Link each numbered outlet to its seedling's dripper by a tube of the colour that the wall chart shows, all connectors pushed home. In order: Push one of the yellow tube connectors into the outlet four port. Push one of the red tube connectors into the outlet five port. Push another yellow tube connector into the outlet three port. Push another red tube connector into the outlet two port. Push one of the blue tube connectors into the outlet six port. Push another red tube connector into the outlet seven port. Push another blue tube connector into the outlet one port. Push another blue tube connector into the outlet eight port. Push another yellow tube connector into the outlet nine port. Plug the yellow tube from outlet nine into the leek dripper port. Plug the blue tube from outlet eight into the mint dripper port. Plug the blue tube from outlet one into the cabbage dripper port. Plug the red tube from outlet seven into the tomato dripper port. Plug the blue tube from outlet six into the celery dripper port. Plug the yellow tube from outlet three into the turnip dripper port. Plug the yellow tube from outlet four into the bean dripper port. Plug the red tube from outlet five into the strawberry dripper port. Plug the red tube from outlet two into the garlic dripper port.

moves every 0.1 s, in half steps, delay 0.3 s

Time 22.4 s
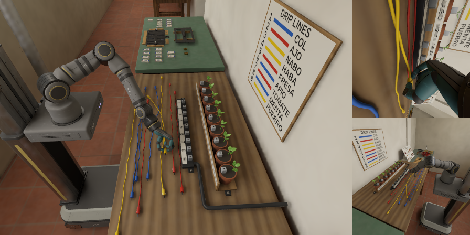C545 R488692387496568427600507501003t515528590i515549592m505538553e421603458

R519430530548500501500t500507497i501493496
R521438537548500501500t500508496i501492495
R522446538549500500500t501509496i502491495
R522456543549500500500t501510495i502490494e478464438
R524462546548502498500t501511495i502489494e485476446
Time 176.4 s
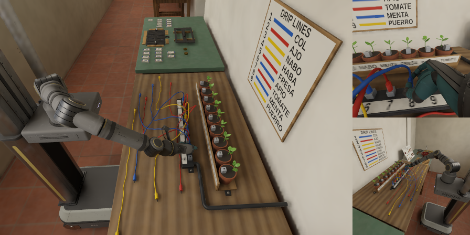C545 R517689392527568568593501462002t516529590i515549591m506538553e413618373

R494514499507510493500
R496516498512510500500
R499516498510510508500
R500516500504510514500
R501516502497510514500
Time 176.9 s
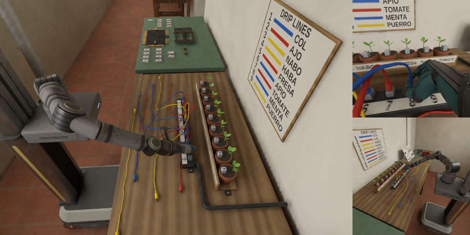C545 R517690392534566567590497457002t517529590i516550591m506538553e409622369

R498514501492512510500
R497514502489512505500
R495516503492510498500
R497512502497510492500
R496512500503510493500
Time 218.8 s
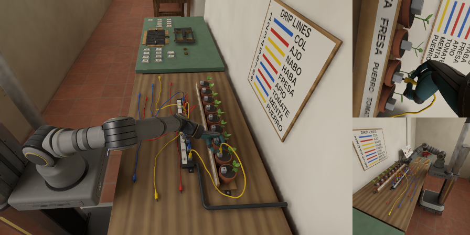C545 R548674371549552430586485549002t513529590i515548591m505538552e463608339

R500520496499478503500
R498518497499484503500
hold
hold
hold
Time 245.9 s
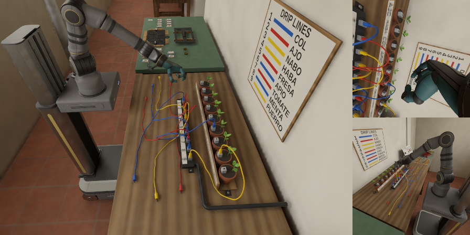C545 R505640447533560427590502543012t514522590i514557591m505537562e402565463

R470518377501514502500
R454518378501516502500e483504468
R445518379501516502500e480506465
R442520381502516503500e478506464
R438520383502516503500e478508462
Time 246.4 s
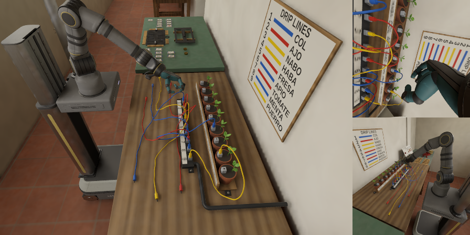C545 R501643425526561425593503535012t514522590i514557591m505537562e401566457

R435522385502516503500
R432524387501516502500
R428528392501516502500
R425532396501516502500
R423536400501516502500
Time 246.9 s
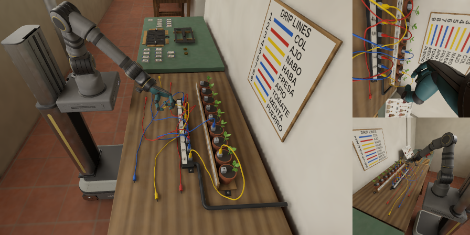C545 R488648400516563424597505525012t514522590i514557591m505537562e396568448

R422542402501514502500
R428552404501514502500e461540435
R436564406501514502500e467550429
R444578407501514502500e475562423
R452586412501512502500e481570425
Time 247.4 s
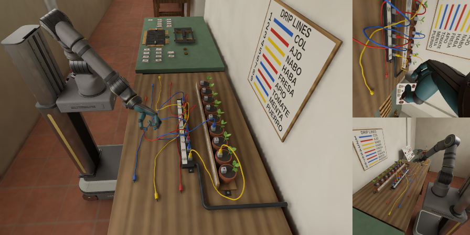C545 R472655379507563423599506514012t514522590i514557591m505537562e389573437

R461590418501508502500e482576426
R468588426501506502500e482580433
R477576441
R487560456
R495538477
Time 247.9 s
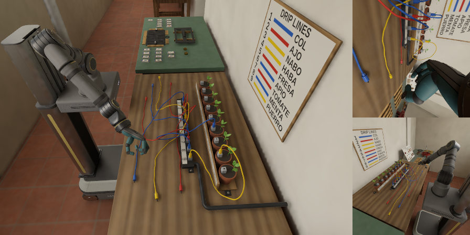C545 R461672360500564423600507506012t514522590i514557591m505537562e384587421

hold
hold
hold
hold
hold
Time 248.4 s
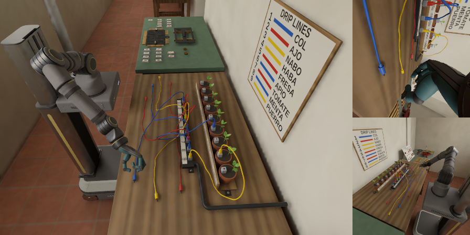C545 R458682352499564424600507505012t514522590i514557591m505537562e383595416

hold
R503498501
hold
hold
R501498502
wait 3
R498516504500498500500
R495534508500494500500
R491556513500492500500
R489568516500490500500
R491574515500490500500
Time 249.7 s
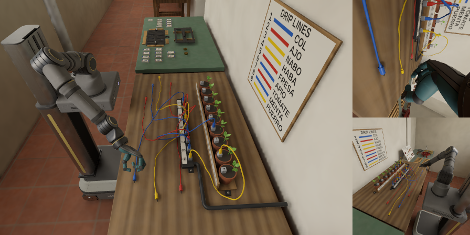C545 R458683353499564424600507505012t514522590i514557591m505537562e383597416

R494570509
R498556504e488554484
R499542503
R501524502
hold
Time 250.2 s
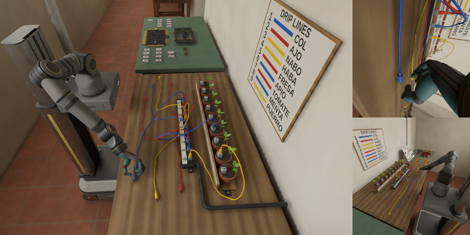C545 R456697355504564424599507511012t514522590i514557591m505537562e379609411

hold
Ri500500501
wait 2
Rt501504500i501495500
hold
R500504500
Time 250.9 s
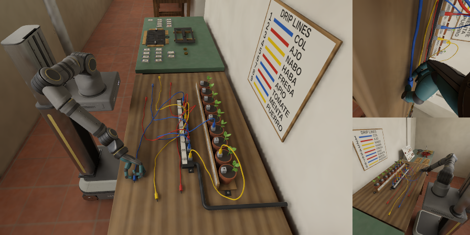C545 R456701355504564424599507511012t514522590i514557591m505537562e378612410

Rt500502500i500495500
Rt500502500
Ri501495500
Rt500502500i501495500
Rt500498500i500499500
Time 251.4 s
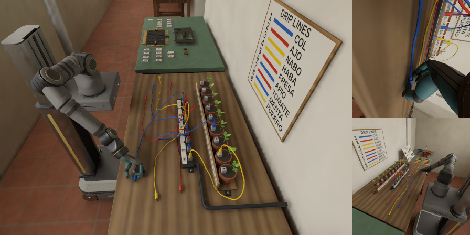C545 R456701355504564424599507511004t515527590i515551592m505537562e378612410

Rt500501499i500498499m500500499
Rt501504498i501496498m500500497
Rt501505497i501495497
Rt500505498i501494498m500500497
Rm500500497
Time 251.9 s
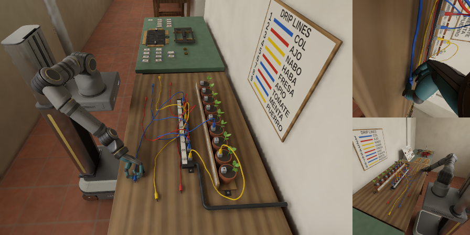C545 R456701355504564424599507511003t515527590i515550591m505537561e378612410

hold
Rm500500497
Rt501505498
R500500500t501507498i501493497m500500498
R500482500t501510496i502489495m500500498
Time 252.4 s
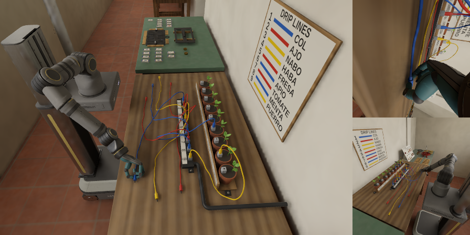C545 R456701355504564424599507511003t515528590i515550591m505537557e378612410

R501456502t501510495i502489494
R506420510t501509496i502490495m500501498
R513394520504502500500t500506498i501493497
R523378533515504498500t500505498i501494497
R530372545526506496500t500506497i501493496
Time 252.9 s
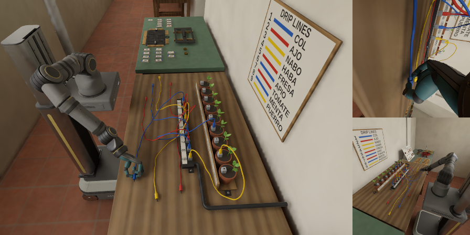C545 R456695356504564424599507511002t515528590i515549592m505537554e378606412

R534374559532508494500t501508497i502492496
R535378570536508494500t501509496i502491495
R530390585541510493500t501510495i502490494
R524404598542510492500t501511495i501489494
R516422615545510493500t502511494i502489493
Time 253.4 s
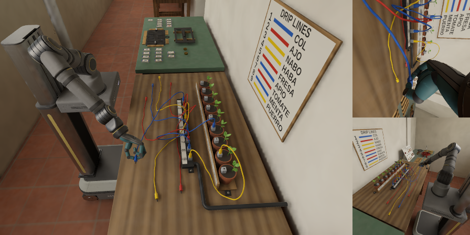C545 R462670366503576435600502508003t515528590i516549592m505538553e384582426

R509436624545510493500e507440602
R504450630547512492500
R503460633547512492500
R511470630550512492500
R523476630550512492500
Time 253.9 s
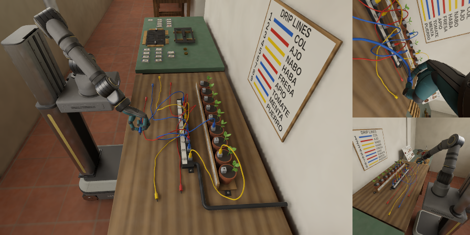C545 R465653390504592461600495500002t515528590i517549592m505538553e386567447

R542480623550510492500
R557484618549510491500
R574486610549510491500
R587490601549512491500
R600492591549512491500
